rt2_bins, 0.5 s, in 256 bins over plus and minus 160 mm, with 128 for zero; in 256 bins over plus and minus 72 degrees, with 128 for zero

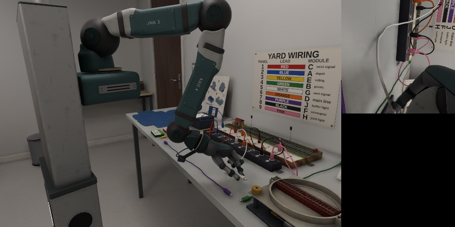R 346 -307 54, 4 -77 -64, 100 1 5, 0, tips 14 35 124, 16 58 125, 6 44 71. Base. Camera -174 -684 417, 56 79 -24, 81 -59 -4

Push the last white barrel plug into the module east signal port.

0 186 148 175 175 105 102 255 128 128 128 128 128 128 128 128 124 128 128 128
